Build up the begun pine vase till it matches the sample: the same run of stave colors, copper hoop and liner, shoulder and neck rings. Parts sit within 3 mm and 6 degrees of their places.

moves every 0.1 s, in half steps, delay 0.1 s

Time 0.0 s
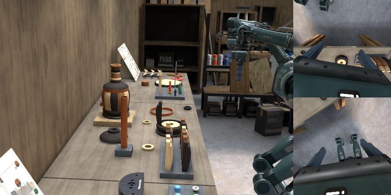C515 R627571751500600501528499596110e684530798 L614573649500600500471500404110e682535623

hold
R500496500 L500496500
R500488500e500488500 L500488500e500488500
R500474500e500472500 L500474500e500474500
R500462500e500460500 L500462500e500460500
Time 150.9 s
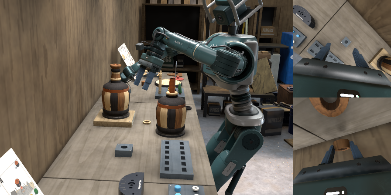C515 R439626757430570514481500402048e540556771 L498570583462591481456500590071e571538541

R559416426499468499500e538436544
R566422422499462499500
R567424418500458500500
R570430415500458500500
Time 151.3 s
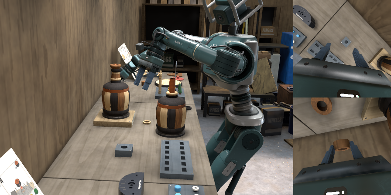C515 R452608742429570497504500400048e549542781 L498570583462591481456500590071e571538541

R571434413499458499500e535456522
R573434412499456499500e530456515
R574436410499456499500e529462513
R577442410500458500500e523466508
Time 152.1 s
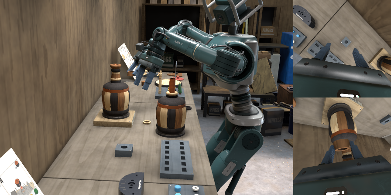C515 R484582706443570458560501420048e560527788 L498570583462591481456500590071e571538541

R581452409500458500500
R584452409500458500500e492474482
R584454409500458500500e487474476
R584458409499458499500e479480472
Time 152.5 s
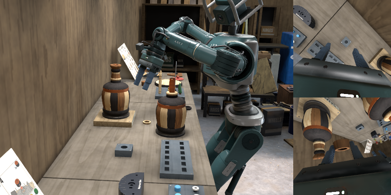C515 R502572687459571443581500442048e560522785 L498570583462591481456500590071e571538541

R587464409499460499500e474482467
R587468409500462500500e469478460
R587474409500468500500e469470448
R584482411499476499500
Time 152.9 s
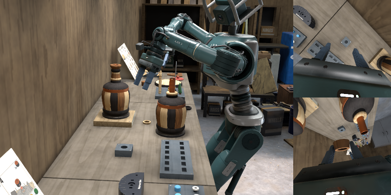C515 R520565668476571434594501467048e555517778 L498570583462591481456500590071e571538541

R572500425499486499500
R556518441499492501500
R533530465499496501500
R512534487499498499500
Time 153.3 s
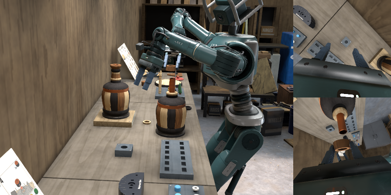C515 R534566654483571432597501476048e550509766 L498570583462591481456500590071e571538541

R501524499 L499500501
R500514500
hold
hold
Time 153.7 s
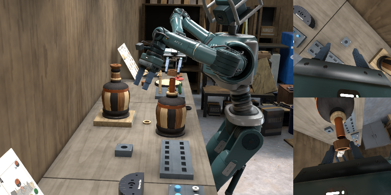C515 R535571653484571431597500476048e548509763 L498570583462591481456500590071e571538541

hold
R500506500
R501512499
R503518497e497494489
R501518496
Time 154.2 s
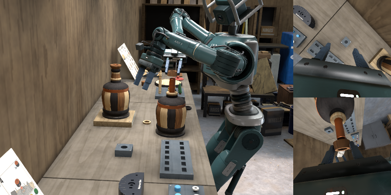C515 R535572653484571431597500476048e548510763 L498570583462591481456500590071e571538541

R500518497
R500520500
R499532501
R500548500
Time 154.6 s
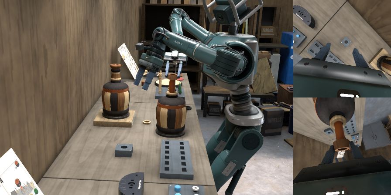C515 R535576652483571431597500476048e547510761 L498570583462591481456500590071e571538541

R501560501e473540491
R501562501
R500548500
R500534500
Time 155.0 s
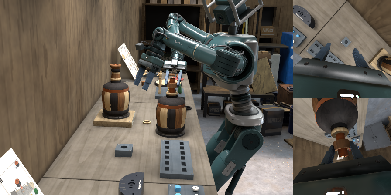C515 R535587652484570431597500477048e541518760 L498570583462591481456500590071e571538541

R500516500
hold
hold
R500500500500500500515
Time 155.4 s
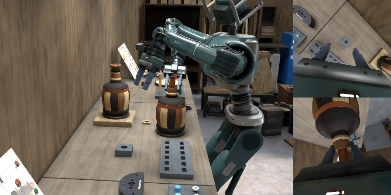C515 R535592652483570431597500476048e539523760 L498570583462591481456500590071e571538541

hold
hold
hold
R500496503
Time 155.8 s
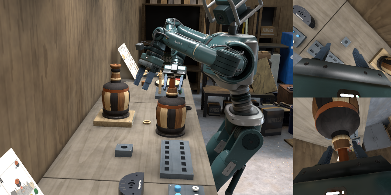C515 R535592652483570431597500476063e539523760 L498570583462591481456500590071e571538541

R503482517
R507468534e537454527
R498464548503502500500e552440535
R482470557504504498500
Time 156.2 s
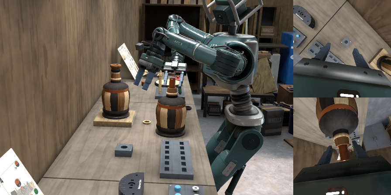C515 R536587657483571431597500476063e543519763 L498570583462591481456500590071e571538541

R452496565510510498500
R425524570515516495503
R411554567521520492500e496512507
R411576562522522491500e477524492
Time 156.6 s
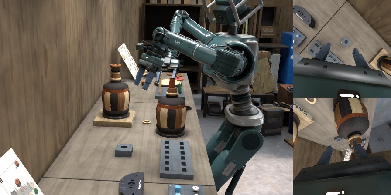C515 R524588671479576439595500468066e551512770 L498570583462591481456500590071e571538541

R421594552524524489500e460548484
R430606544524524489500e453572486
R447618535522524491500e451584481
R462624525520522491500e454588476
